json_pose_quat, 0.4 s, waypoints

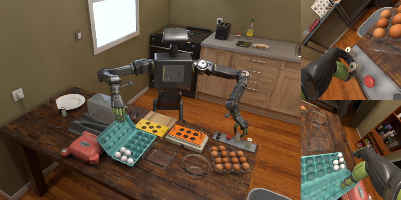R 523 -350 1056, 0 1 -100, 96 30 0, 96, tips 15 -12 123, 21 106 124, 4 106 125, -13 107 122, -28 104 102. L 431 457 836, 0 0 -100, -63 -77 0, 26, tips 15 -22 125, 23 -65 125, 6 -62 126, -10 -40 66, -22 -40 59. Base. Camera 1746 -165 1910, -86 0 -52, -1 100 1
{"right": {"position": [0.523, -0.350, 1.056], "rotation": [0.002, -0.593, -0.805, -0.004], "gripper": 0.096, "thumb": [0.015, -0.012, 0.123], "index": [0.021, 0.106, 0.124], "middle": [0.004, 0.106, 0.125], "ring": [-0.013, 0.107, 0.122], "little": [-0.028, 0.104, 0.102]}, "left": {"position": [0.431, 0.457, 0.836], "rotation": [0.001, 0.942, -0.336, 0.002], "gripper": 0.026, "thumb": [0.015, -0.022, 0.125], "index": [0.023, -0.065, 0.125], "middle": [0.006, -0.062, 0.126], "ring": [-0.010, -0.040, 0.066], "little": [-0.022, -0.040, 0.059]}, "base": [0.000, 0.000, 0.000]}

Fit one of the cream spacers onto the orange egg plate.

{"left": {"position": [0.431, 0.458, 0.835], "gripper": 0.009, "thumb": [0.016, -0.038, 0.121], "index": [0.022, -0.056, 0.124], "middle": [0.006, -0.058, 0.123], "ring": [-0.010, -0.040, 0.061], "little": [-0.021, -0.040, 0.056]}}
